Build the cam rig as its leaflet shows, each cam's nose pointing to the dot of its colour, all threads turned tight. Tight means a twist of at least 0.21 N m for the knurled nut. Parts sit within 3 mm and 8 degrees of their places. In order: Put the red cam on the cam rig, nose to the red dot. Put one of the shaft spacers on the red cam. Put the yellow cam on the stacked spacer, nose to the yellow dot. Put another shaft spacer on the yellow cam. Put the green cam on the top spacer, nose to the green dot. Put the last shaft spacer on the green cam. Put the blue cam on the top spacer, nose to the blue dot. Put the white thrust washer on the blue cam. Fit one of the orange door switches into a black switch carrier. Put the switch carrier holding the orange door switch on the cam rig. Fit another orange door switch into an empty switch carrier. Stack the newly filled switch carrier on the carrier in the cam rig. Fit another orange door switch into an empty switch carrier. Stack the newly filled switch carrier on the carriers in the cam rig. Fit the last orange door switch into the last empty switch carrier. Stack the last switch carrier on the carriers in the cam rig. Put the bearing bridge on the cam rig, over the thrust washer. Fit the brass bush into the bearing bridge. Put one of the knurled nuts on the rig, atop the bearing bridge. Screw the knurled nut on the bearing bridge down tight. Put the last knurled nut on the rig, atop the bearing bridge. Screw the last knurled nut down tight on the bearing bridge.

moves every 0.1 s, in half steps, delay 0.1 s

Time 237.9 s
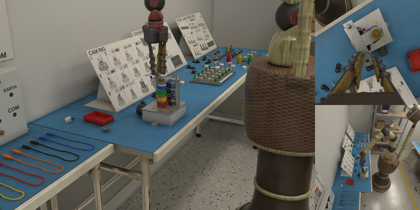C520 R495602626501600500418501443026e573463621

hold
R500498502500548502500
R500498502500594502500
R500498502500618502500
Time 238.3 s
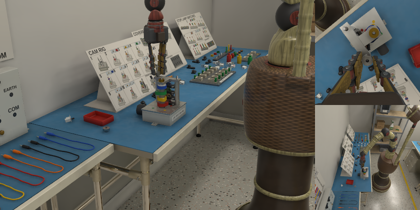C520 R495603626500600500404500471026e573463621

R500498502500620502500
R500498502502622501500
R500498502502622500500
R500498502500620500500
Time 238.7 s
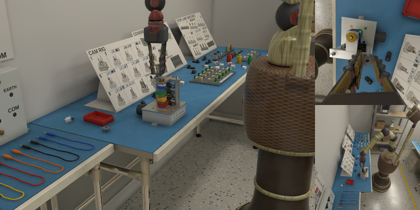C520 R495603626500600500415500552026e573463621

R500498502500620502500
R500498502502622501500
R502498501502622500500
R502498501500622502500
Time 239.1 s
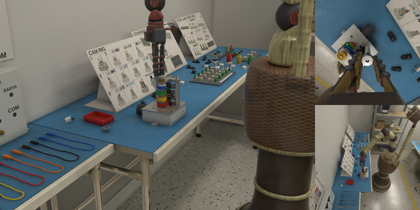C520 R495603626501600500483500599026e573463621

R502498501500620502500
R502498501502620501500
R502498501502620500500
R500498500502620500500
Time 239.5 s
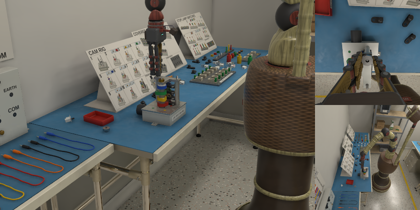C520 R495603626500600500563500578026e573463621

R500498500502620500500
R500498500502620500500
R500498500502620501500
R500498500502620501500
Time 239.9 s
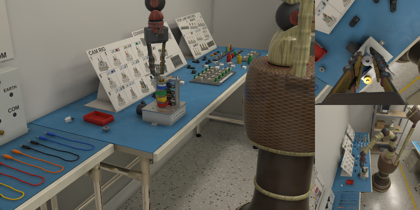C520 R496603626500600500600500504026e573463621

R500498500500620500500
R500498500500620500500
R500498500500620502500
R500498500502620501500
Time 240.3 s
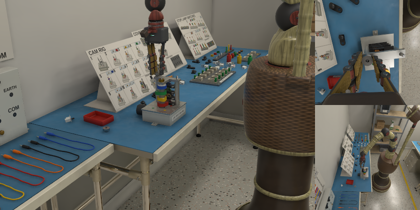C520 R496603626500600500569500428026e573463621

R500498500500612500500
R500498500500572500500
R500498502500530502500
hold
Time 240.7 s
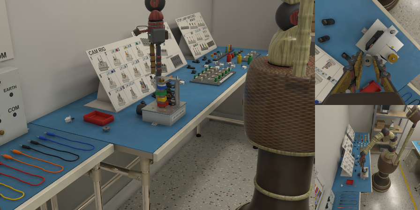C520 R496603626500600500522500403026e573463621

hold
R502496501500500500500
hold
hold
hold
